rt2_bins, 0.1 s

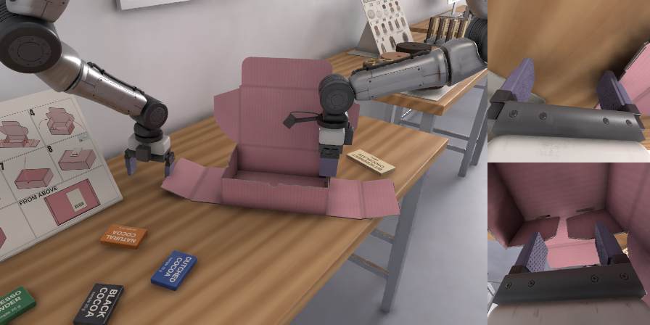R 77 -125 889, 0 0 -100, 88 -48 0, 71. L 281 284 827, 5 9 -99, -47 -88 -10, 93. Base. Camera -633 305 1351, 83 -25 -49, -30 -95 -1

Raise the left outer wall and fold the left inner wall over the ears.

0 128 128 128 128 128 128 61 126 125 131 118 133 128 0 128 128 128
